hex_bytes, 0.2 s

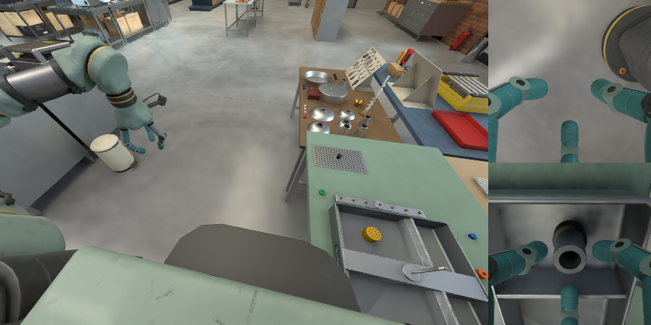R 612 577 -94, 0 100 0, -67 0 -74, 48, tips 0 -31 147, 28 16 147, -28 16 146. L -301 371 378, 0 100 0, 98 0 -20, 46, tips 0 31 147, 27 -16 147, -27 -15 147. Base. Camera 661, 0 78 63, 100 0 0

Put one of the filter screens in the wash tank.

6D87C4644800800800A9B800800800800800800800800800800800800800800800AE2800800800800800800800800800800800800
